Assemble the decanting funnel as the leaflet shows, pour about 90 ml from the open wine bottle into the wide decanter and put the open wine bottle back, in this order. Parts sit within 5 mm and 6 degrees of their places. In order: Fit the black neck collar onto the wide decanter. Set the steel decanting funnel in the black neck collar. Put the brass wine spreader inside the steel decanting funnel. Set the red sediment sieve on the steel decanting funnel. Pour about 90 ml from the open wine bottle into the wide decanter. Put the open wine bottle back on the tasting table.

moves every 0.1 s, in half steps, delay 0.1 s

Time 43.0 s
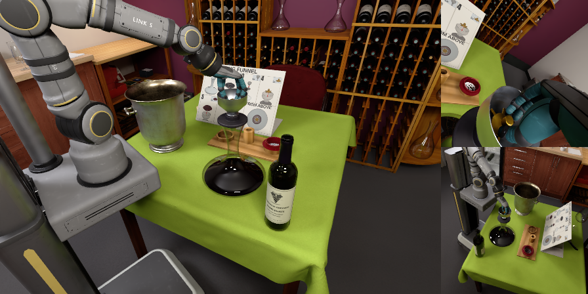C533 R506572424508600503593491535020t512523605i518555605m503556605e414504375

hold
R502502501
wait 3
R500494500
R500488500
R502476501
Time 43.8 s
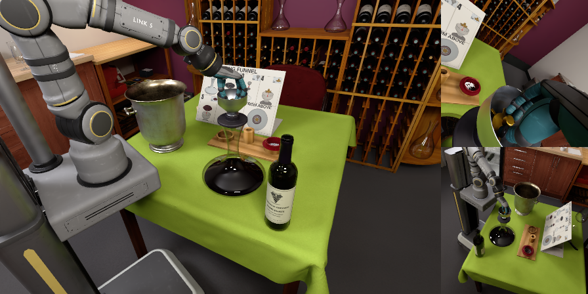C533 R506572424508600503593491535020t512523605i518555605m503556605e414504376

R504464502
R511454510500502500500
R520450518499504502500t500497500i500503500m500502500
R537456535499506502500t500492500i500508500m500508500
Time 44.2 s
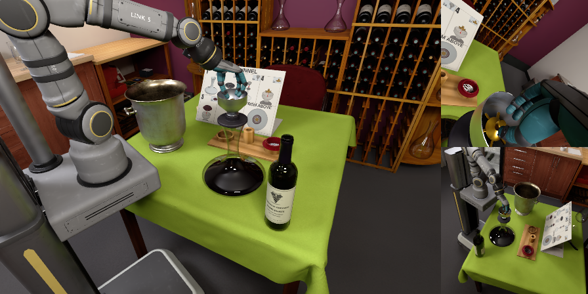C533 R507567425508600503593491535020t512523605i518555605m503556605e413504374

R552468550501508503500t500487500i500514500m500513500
R567488564501510503500t500483500i500517500m500517500
R575508575501512503500t500481500i500518500m500518500
R578532578499512502500t500482500i500518500m500518500
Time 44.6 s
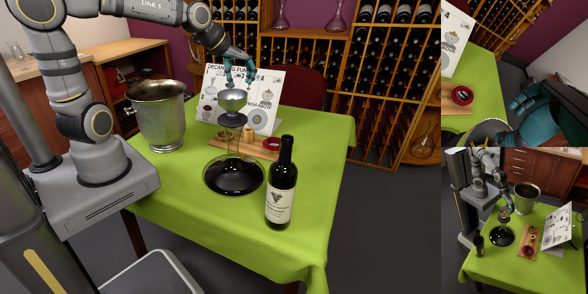C533 R514561432507600503595493531043t512512605i518568605m503568605e418502385

R577554576499514502500t500483498i500514499m500516499
R572576569499514502500m500511500
R567590564501514503500i500505499
R564600561501514503500m500502500
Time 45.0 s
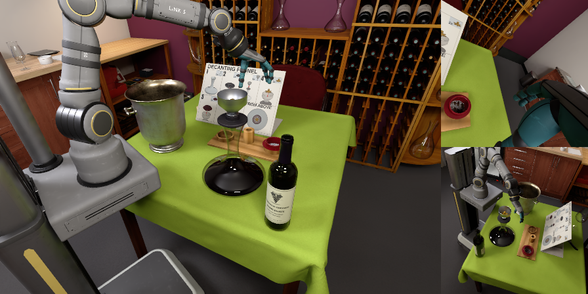C533 R527568445505600501597495523081t512492604i518586605m503588605e428506408

R563604558501514503500e563572591
R563606558499514502500e562582584
R562606557499514502500
R560606557501514503500
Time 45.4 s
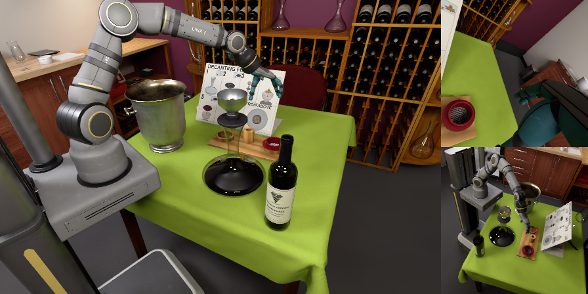C533 R537585455503600501599497516081t512490603i518590604m503589605e439518424

R557606553502516501500
R551608548502514501500
R542606542502514501500
R533596529501512503500
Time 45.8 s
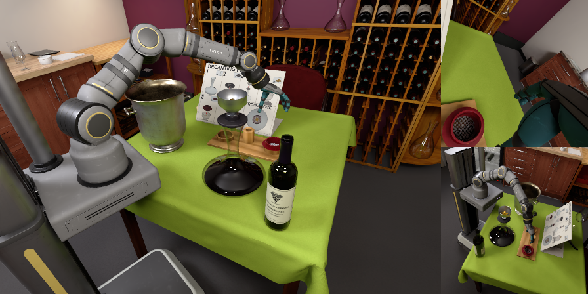C533 R546603465501600500600499507081t512490603i518589604m503589605e449535433

R522582519501510503500
R515560509
R508540506500504500500
R504520502
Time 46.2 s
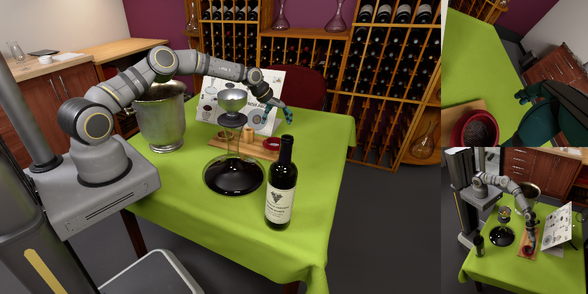C533 R551617469499600500600501501081t512490603i518589604m503589605e456549436

R502508501501502498500
R501502498
R501500498
hold
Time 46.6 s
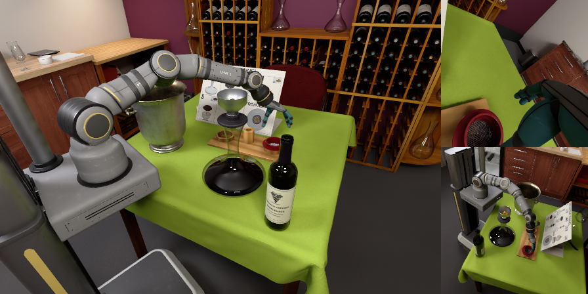C533 R551620469500600500600500500081t512490603i518589604m503589605e456551436

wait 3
R501498498
hold
hold
R499506497
R499518497
R498538495
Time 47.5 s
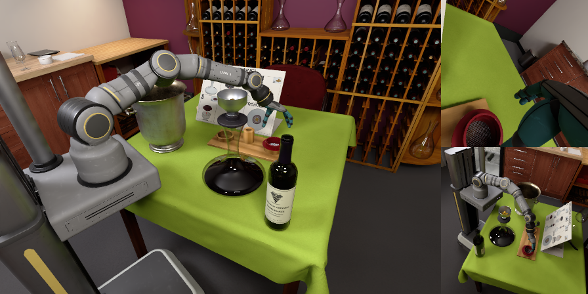C533 R551620469500600500600500500081t512490603i518589604m503589605e456551436

R499554493
R500566491
R499570493
R498562495
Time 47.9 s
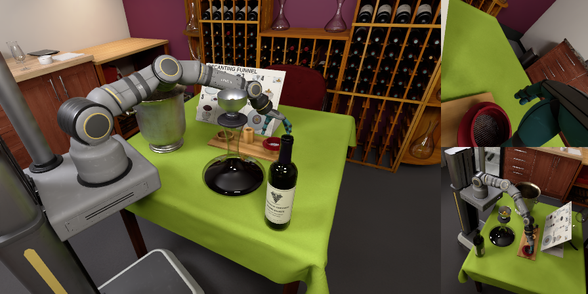C533 R551630468500600500600500500081t512490603i518589604m503589605e457554437

R497548496
R499532497
R501520498
hold
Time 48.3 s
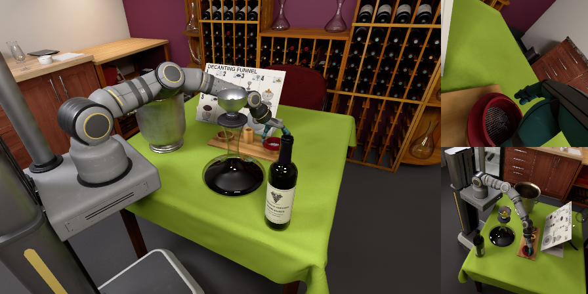C533 R551638468500600500600500500081t512490603i518589604m503589605e458560437

hold
hold
Rt500508502i499498501m500497500
Rt500510501i499492501m500492500
Ri500489501m500488500
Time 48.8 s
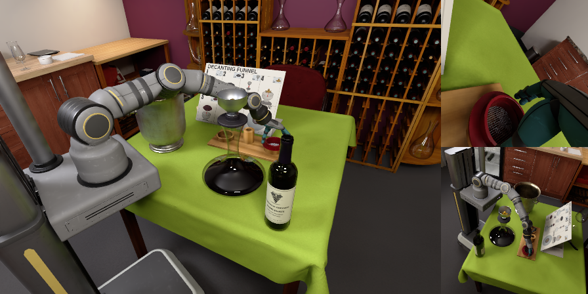C533 R551639468500600500600500500081t512492604i518589604m503588605e458561437

Rt500506500i500490500m500495500
Rt500501500i500498499m500495500
Rt501511501i500502500m500499500
Rt501524500i499492503m500494500
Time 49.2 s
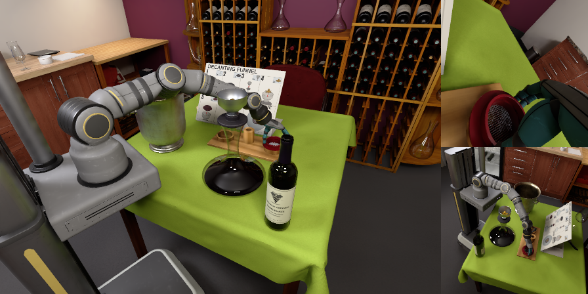C533 R551639468500600500600500500070t512498604i518581605m503580605e458561437

Rt502536497i499481503m500490500
Rt502535496i499479502m500488499
Rt503537495i499477501m501487499
Rt503538494i499477501
hold
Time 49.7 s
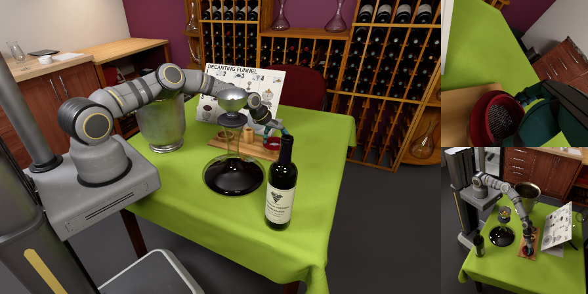C533 R551638468500600500600500500066t512501605i518580607m503579605e458560437

hold
R500494500
R500488500
R500474500
R499460497
R496440494500498500500
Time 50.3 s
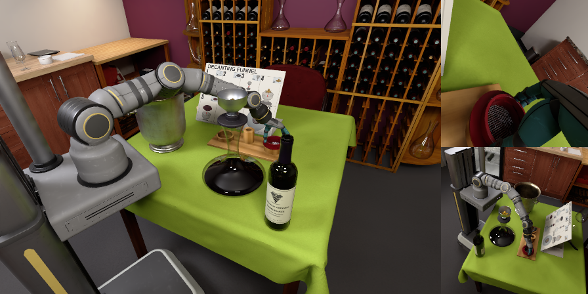C533 R551637468500600500600500500066t512502605i518581607m503579605e458559437

R492422489500496500500
R483406483499494502500
R476394476499492502500
R470384469499490502500
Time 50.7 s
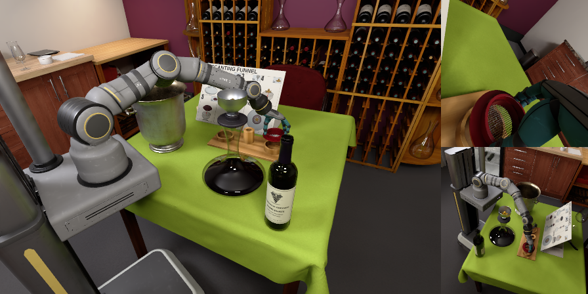C533 R550625466500600501600500502066t512502605i518581607m503579605e455549437

R466380464500490500500
R462378463500488500500
R460378462500488500500
R460376462499488502500e450418455
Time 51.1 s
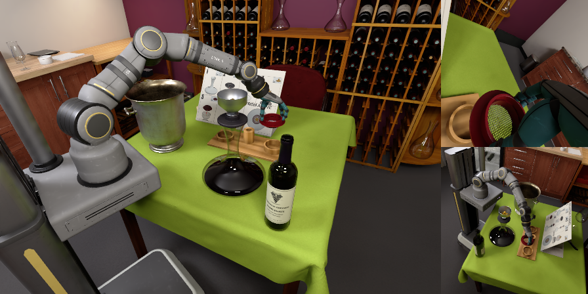C533 R544606461500600501600500508066t512502605i518581607m503579605e449532432

R461376460499488502500
R463376461497488501500
R463376461499488502500
R461376460499488502500
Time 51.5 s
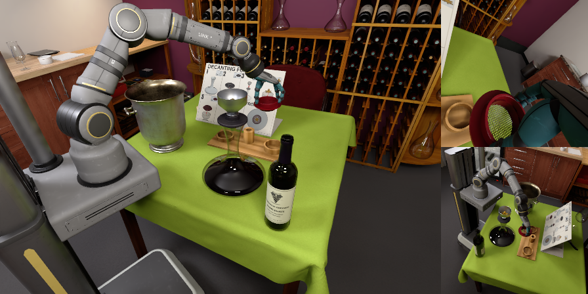C533 R538585455500600501599500515066t512502605i518581607m503579605e440518423

R460378457500488500500
R456386453500488500500
R449396448500488500500
R440412439499488502500
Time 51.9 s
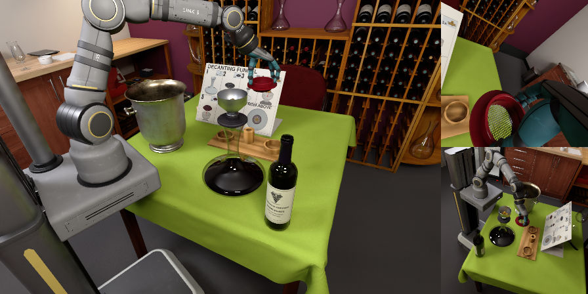C533 R531565448500600501598500522066t512502605i518581607m503579605e432509413

R431428430499488502500
R424446422499488502500
R421458419499488502500
R428468427499490502500
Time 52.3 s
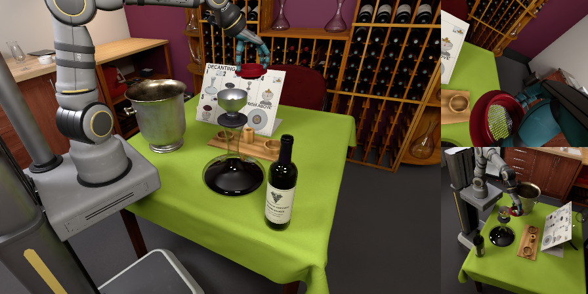C533 R520552437500600501596500529066t512502605i518581607m503579605e423503396

R438476438497492501500
R457484456
R471490471499496502500
R487494485
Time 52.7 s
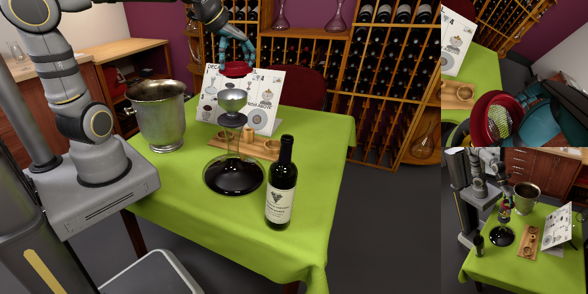C533 R508547426500600500594500534066t512502605i518581607m503579605e415503378

hold
hold
hold
hold
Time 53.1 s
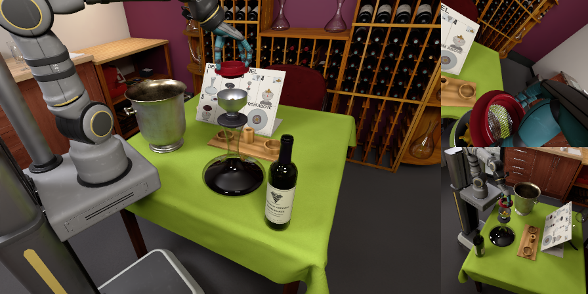C533 R506547424499600500594500535066t512502605i518581607m503579605e414504376

hold
hold
R502500501
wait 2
R502510501
R502522501
R503542499499500502500
R503558499
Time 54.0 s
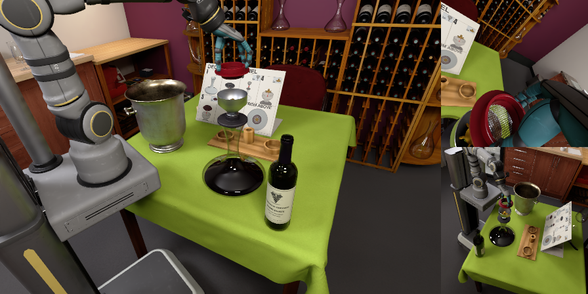C533 R507548424499600500594500535066t512502605i518581607m503579605e414504376

R501566498
R501566498499500502500
R500554500
R502542501
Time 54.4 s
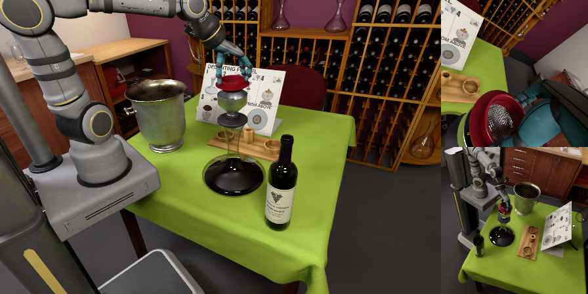C533 R507558424498600500594501535066t512502605i518581607m503579605e414503377

R502526501
R502514501t501529497i499482501m501490499
R502506501t500510500i500494501m500497500
R502502501t500499500i500501500m500501500
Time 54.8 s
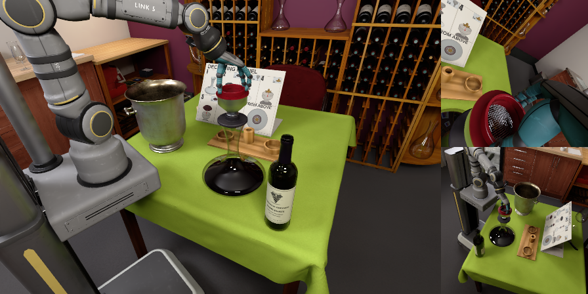C533 R507564424498600500594502535066t512502605i518581606m503579605e415503378

Rt500499500i500501500m500501500
Rt500499500i500501500m500502500
Rt500499500i500501500m500502500
Rt500495500i500505498m500507500
Rt501492499i500508496
Ri500508496
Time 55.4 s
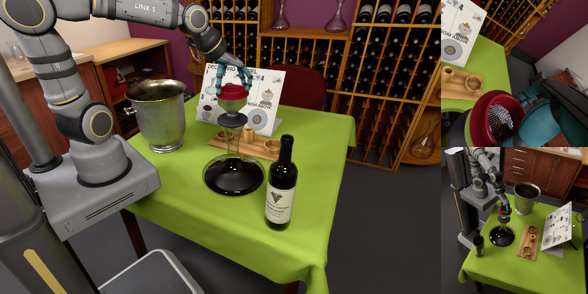C533 R507564424498600500594502535074t512497604i518585606m503583605e415503378

Ri500507497m500503500
Ri500504498m500501500
Ri500501500
Ri500499500
hold
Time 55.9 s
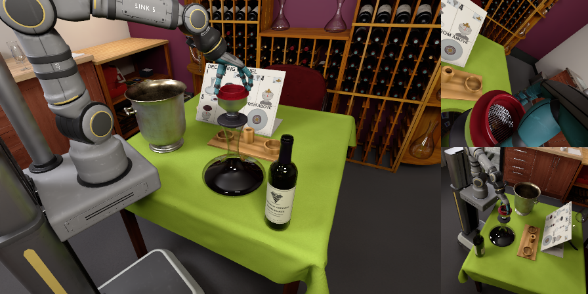C533 R507564424498600500594502535081t513491603i518589604m503588605e415503378

hold
hold
R502494501e502502492
R502488501
R500476500
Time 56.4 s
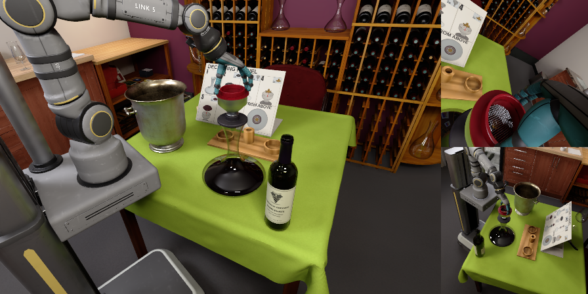C533 R507564424498600500594502535081t513491603i518588604m503588605e415503378

R501466498
R500460500
R502458501
R502466501
